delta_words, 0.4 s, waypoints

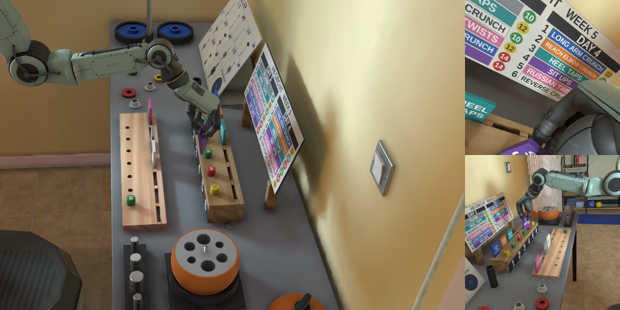R 4 1078 1414, 1 100 -8, 98 -2 -21, 3, tips 20 45 148, 31 68 150, 8 67 150, -14 52 67. Base. Camera 1254, 5 63 77, 100 -8 0

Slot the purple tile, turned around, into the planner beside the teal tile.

R right 45 up 1 away 13 tipnear 1 ccw 21 tipleft 4 close 3t503515495i498489496m499489494r500500500 B500500500
